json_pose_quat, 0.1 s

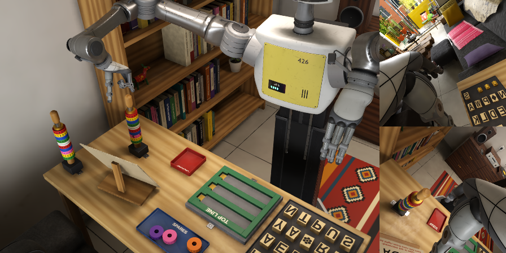R 434 -558 1177, 20 16 -97, -98 10 -19, 74, tips 9 -10 133, 17 112 134, 7 47 80, -11 44 71. L 499 246 1339, 0 0 -100, -100 0 0, 104, tips 9 10 133, 25 -112 135, 6 -113 135, -11 -113 131. Base. Camera 1267 375 1990, -62 -46 -63, -55 83 -7
{"right": {"position": [0.434, -0.558, 1.177], "rotation": [0.131, -0.672, 0.728, -0.010], "gripper": 0.074, "thumb": [0.009, -0.010, 0.133], "index": [0.017, 0.112, 0.134], "middle": [0.007, 0.047, 0.080], "ring": [-0.011, 0.044, 0.071]}, "left": {"position": [0.499, 0.246, 1.339], "rotation": [0.000, 0.707, -0.707, -0.002], "gripper": 0.104, "thumb": [0.009, 0.010, 0.133], "index": [0.025, -0.112, 0.135], "middle": [0.006, -0.113, 0.135], "ring": [-0.011, -0.113, 0.131]}, "base": [0.000, 0.000, 0.000]}

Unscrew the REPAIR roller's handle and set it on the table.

{"right": {"position": [0.400, -0.581, 1.166], "rotation": [0.065, -0.566, 0.822, -0.006], "middle": [0.006, 0.047, 0.080]}, "left": {"position": [0.500, 0.247, 1.339]}}
